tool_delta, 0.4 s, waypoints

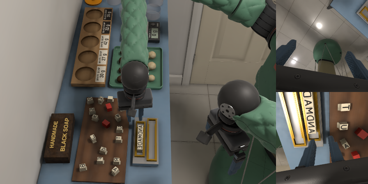R -3 973 729, 0 100 0, -99 0 -13, 28. L 221 787 481, 0 100 0, -36 0 93, 110. Camera 1038, 1 76 66, 100 -1 0

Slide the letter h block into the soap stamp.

R438555499501500447500 L500500500500500500500
